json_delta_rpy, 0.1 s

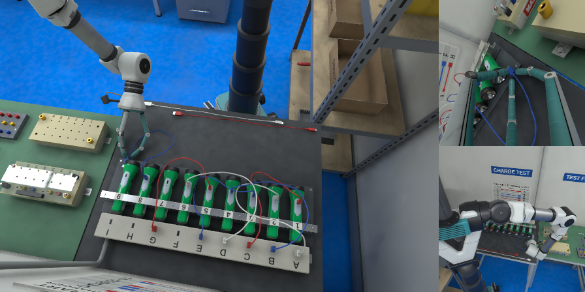R 246 -583 824, 71 -46 -53, -45 29 -85, 20, tips 0 -16 199, 14 8 199, -14 8 199. Base. Camera 668 -429 1594, -39 16 -91, 40 92 0

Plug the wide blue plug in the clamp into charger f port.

{"arm": {"position": {"x": 0.6, "y": -0.4, "z": -2.4}, "rotation": {"roll": 0.1, "pitch": 0.0, "yaw": -0.3}, "grip": 0.09, "thumb": {"thumb_x": 0.0, "thumb_y": 1.3, "thumb_z": -1.2}, "index": {"index_x": -2.2, "index_y": -0.9, "index_z": -1.2}, "middle": {"middle_x": 3.1, "middle_y": -1.4, "middle_z": -1.2}}}
